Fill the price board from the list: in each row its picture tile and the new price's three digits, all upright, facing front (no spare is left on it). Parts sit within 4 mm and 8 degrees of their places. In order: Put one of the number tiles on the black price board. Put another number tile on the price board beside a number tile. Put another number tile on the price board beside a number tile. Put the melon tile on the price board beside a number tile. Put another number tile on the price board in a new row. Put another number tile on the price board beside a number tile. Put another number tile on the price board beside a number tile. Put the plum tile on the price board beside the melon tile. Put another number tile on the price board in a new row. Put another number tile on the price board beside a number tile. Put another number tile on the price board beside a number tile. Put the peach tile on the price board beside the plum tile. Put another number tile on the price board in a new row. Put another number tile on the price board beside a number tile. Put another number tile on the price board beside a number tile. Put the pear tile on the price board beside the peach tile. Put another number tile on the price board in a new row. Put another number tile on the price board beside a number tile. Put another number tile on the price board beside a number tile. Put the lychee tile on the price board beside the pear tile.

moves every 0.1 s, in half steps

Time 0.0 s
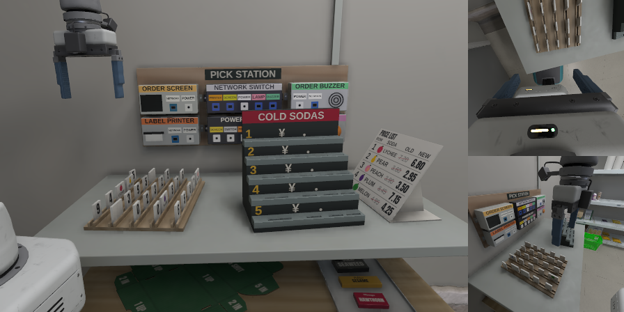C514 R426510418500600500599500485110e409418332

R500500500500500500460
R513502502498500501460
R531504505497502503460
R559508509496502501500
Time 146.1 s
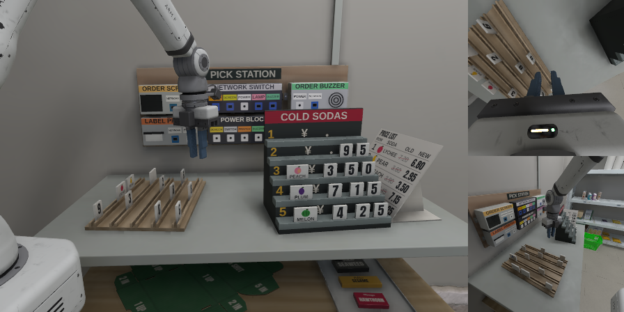C514 R474551448503600502588499452019e436434384

R406544548500470503500
R412546554498470501500
R417544563498470501500
R426542568498470501500
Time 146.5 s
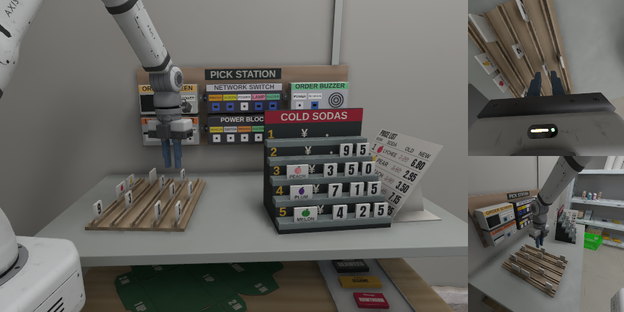C514 R456560459501600502596499472019e431438394

R439538570498470501500
R455530561498472501500
R472520546498478501500
R485510529500486500500
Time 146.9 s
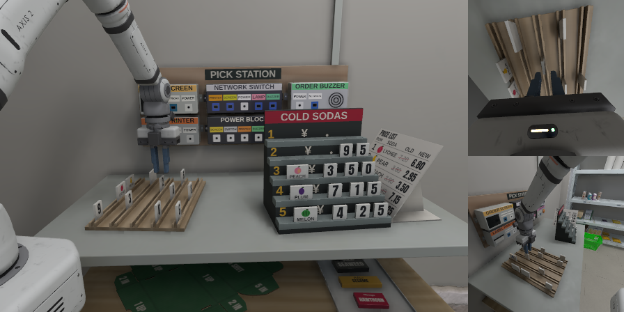C514 R446567471501600500600499491019e427446404

hold
R497500503500498500500
hold
hold
R502520499
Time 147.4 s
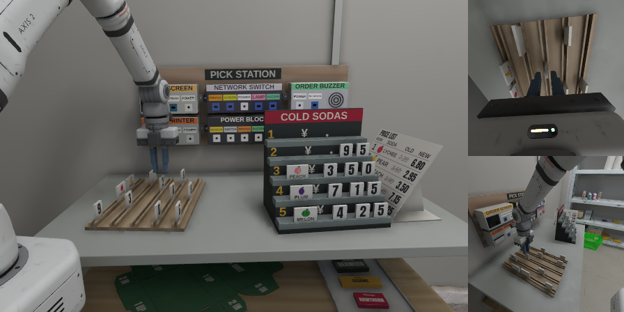C514 R445567473501600500600499494019e427447405

R503538500
R503542500
R500532500
R500518497
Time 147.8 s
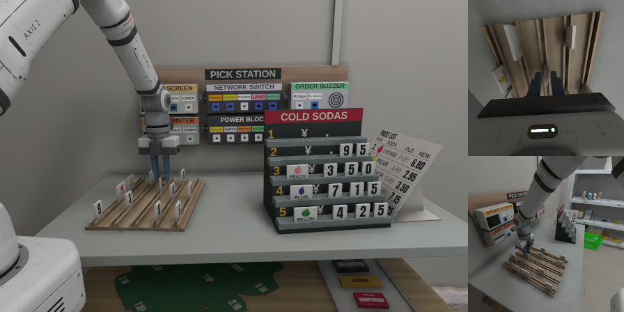C514 R446574473501600500600499494019e428450408

R500510500
R501504502
hold
hold
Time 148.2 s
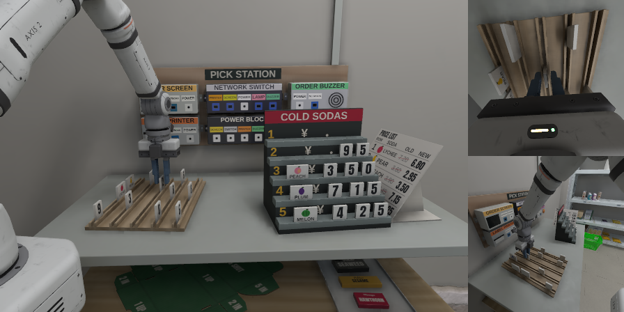C514 R446576473501600500600499494019e428451409

R499498498500500500481
hold
hold
R500500500
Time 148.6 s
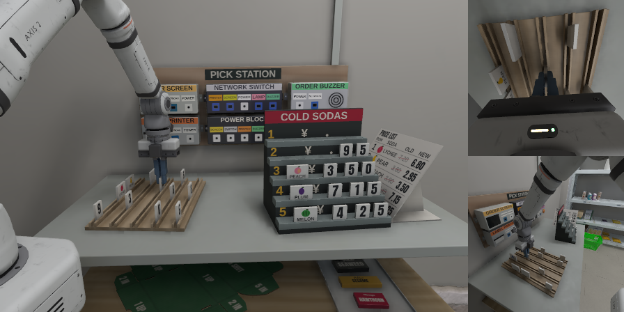C514 R446576472501600500600499494005e428451409

hold
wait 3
R500480500
R502462496
R506448471500506500500
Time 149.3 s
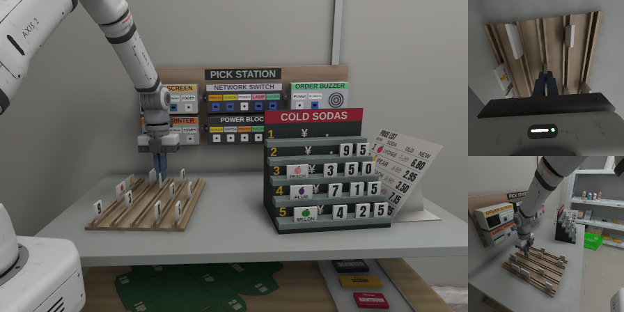C514 R446571472501600500600499493004e428449407

R516446443500514500500
R530440423500524500500
R543438419500530500500
R556442421500532500500
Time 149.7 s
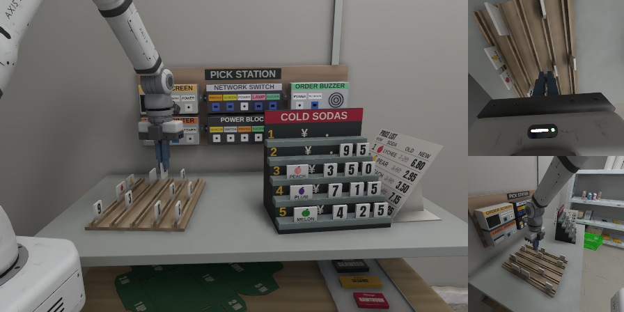C514 R452559457501600501597499476004e429438394

R566446426498532501500
R577450433498534501500
R585454439499534498500
R593460445499532498500
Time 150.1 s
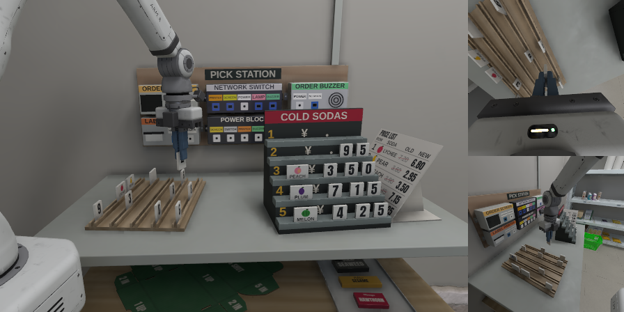C514 R468549443501600500589500454004e433431382

R597462452499532498500
R601466457500532500500
R602470461500532500500
R607474467500534500500
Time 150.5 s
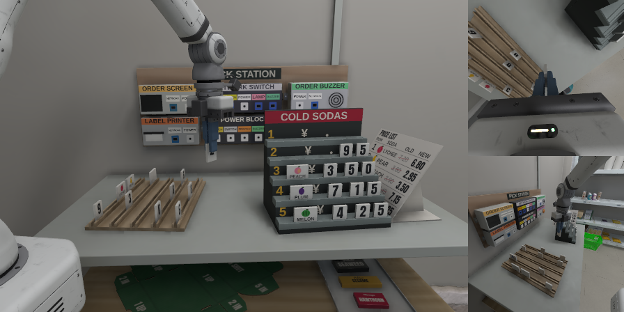C514 R488543435500600500576500435004e439430376

R608478472499534498500
R611480477499532498500
R609482482499532498500
R611486487500532500500
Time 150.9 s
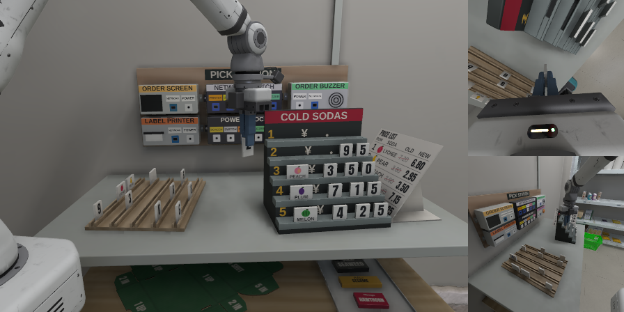C514 R511539430500600500559500419004e449434375

R612490492500532500500
R614492496500532500500
R613494502499534498500
R613498510500534497500
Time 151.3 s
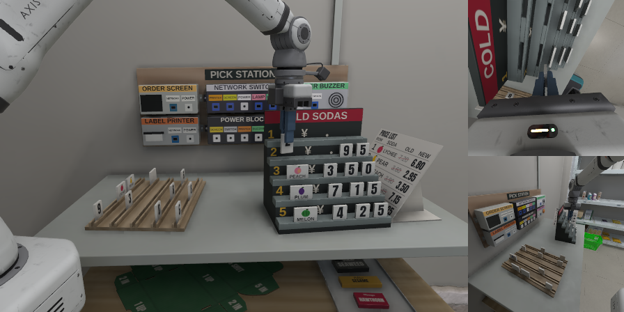C514 R534537429500600499539499408004e462443378

R611502517502532499500
R602508525500532500500
R586512531500532500500
R560512532500526497500
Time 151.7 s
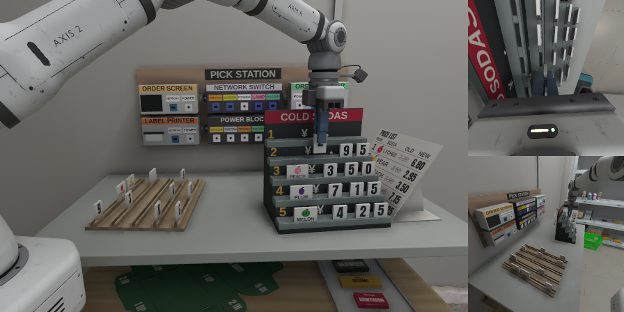C514 R553539434499600499517499401004e477459383

R537508526500520497500
R516504515
R505502506500504500500
hold
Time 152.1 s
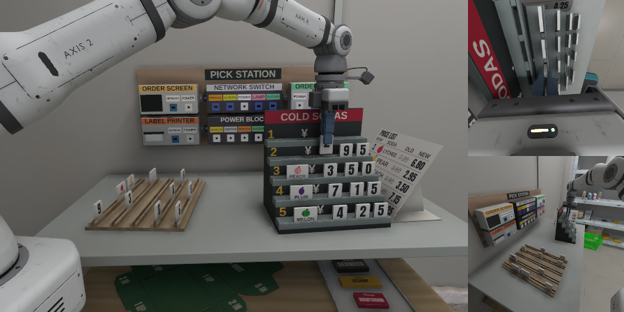C514 R556540437500600499510499401004e480467386

hold
hold
R500506500
R500512500
R500520500
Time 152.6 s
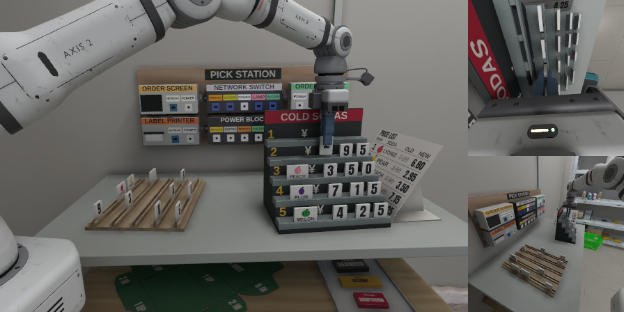C514 R556541437500600499511499401004e480467386

R500524500
R500524500
R500520500
hold
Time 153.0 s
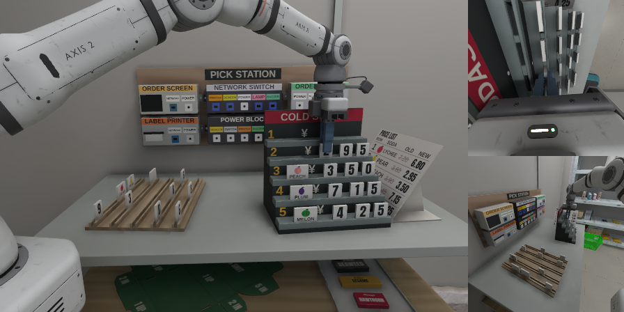C514 R556546437500600499511499401004e481468387

R500504500
hold
hold
R500502500501500502515
hold
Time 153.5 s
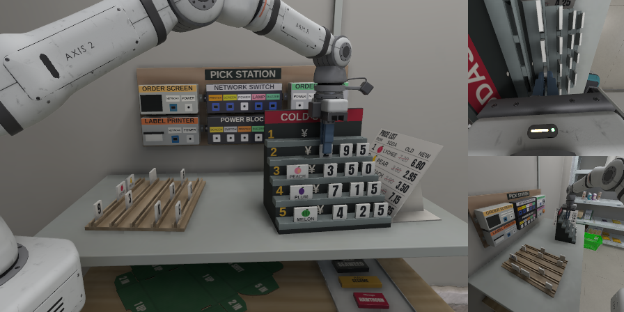C514 R556546437500600500511500401004e481468387

hold
hold
hold
hold
R500486500
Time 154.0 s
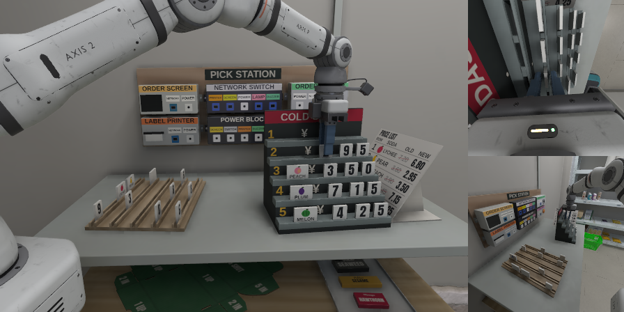C514 R556546437499600500511500401019e481468387

R499466498
R495448491500498500500
R487440479500492500500
R468442475500484500500
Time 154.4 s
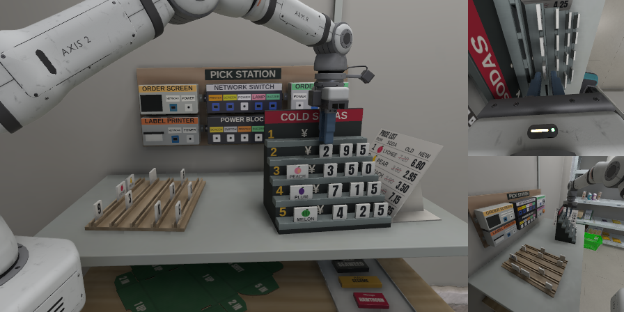C514 R555538436500600500513500401019e479464385

R439454479500476500500
R411470490500472500500
R397488498499472498500
R392502504500472500500
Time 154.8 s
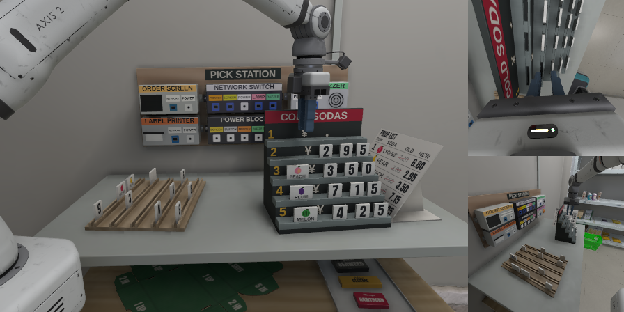C514 R540531433500600500530500405019e467448380

R389512510500472500500
R391518516500472500500
R391522518500472500500
R392526520500472500500
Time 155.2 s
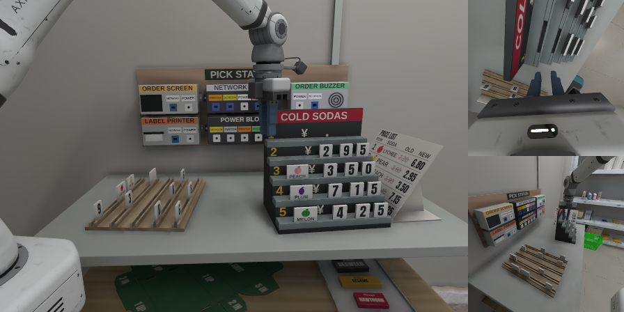C514 R517535436501600500549499413019e454438379

R395528520498472501500
R395528523498472501500
R396530525501472502500
R396532525501472502500
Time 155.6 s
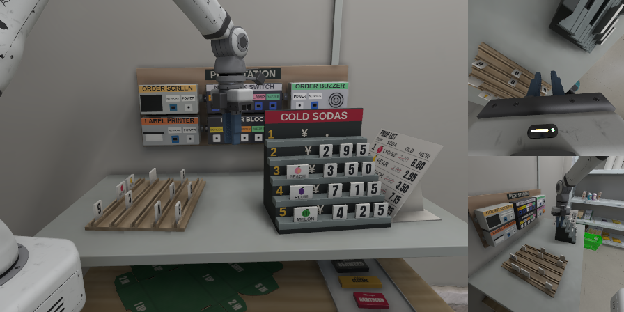C514 R496541441501600500565499424019e444434379

R398534526501472502500
R398534529500472500500
R397534532500472500500
R397534532500472500500
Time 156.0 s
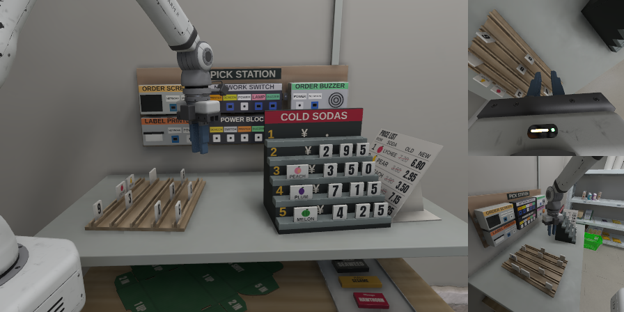C514 R475547447501600500579499438019e436433383

R399536533500472500500
R400538535500472503500
R401536536500472503500
R404536539501472502500
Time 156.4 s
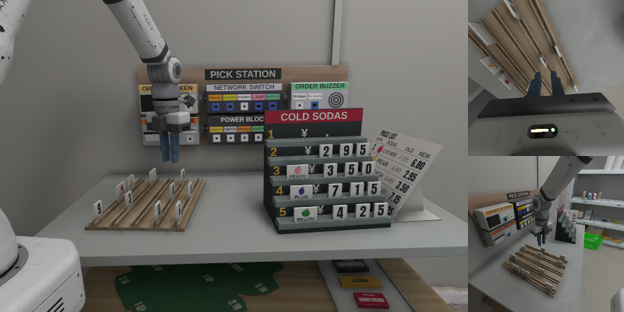C514 R455555454500600500589499455019e429435389

R402536540500472500500
R404536545500472500500
R405536549500472500500
R412532551501472502500
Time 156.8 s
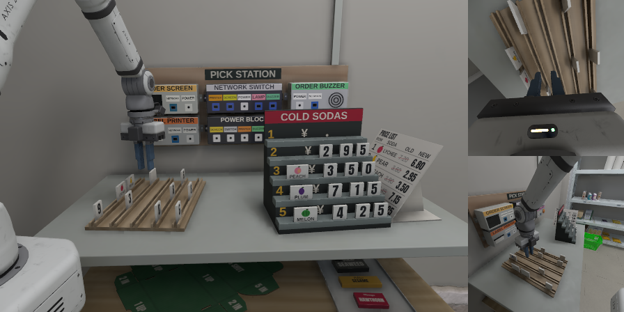C514 R435562463501600500596499474019e421439398

R421528553501472502500
R439520546501474502500
R458514537500478500500
R477506523500486500500
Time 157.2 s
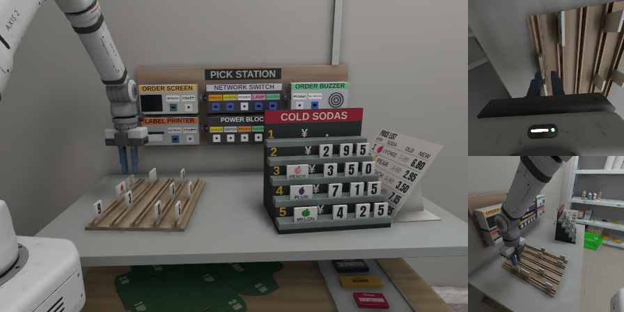C514 R422567472501600500600499492019e415445405

hold
hold
R502498499501500502500
hold
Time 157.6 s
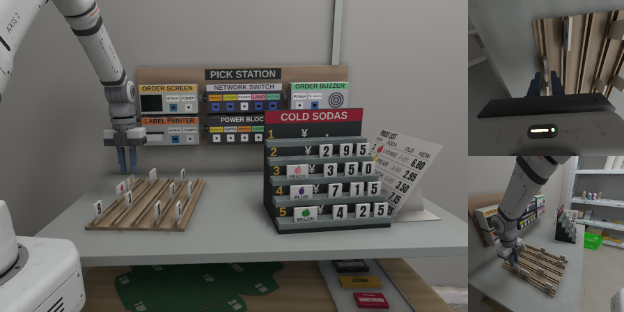C514 R421567474501600500600499494019e415445406

R500500500
R500504500
R500520500
R501536502
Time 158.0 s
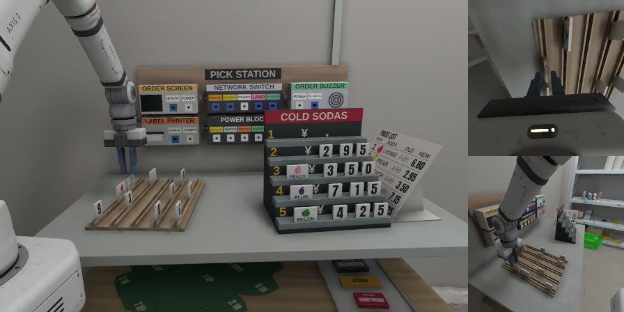C514 R421569474500600500600500494019e415446406

R501540502
R501530502
R500518500
R500510500
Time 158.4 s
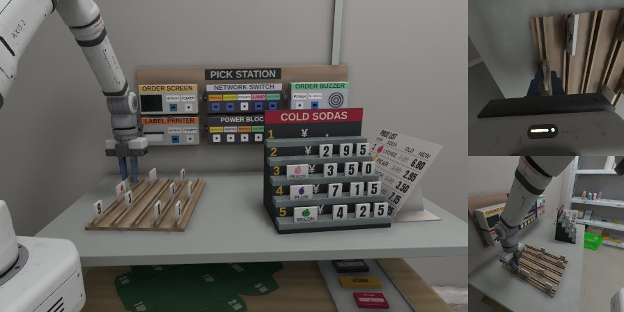C514 R422575474500600500600500494019e415449410

hold
hold
R500500500500500500481
hold
hold
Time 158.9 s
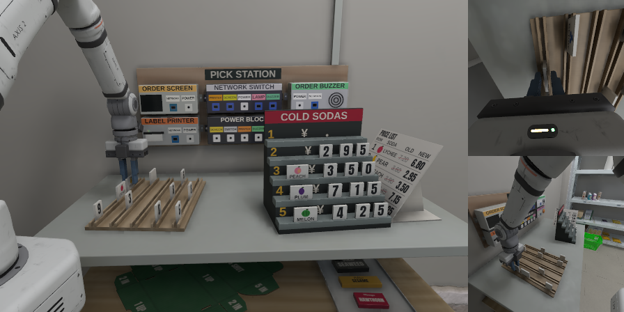C514 R422576474500600500600500494018e415450410

hold
hold
hold
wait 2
R499480498
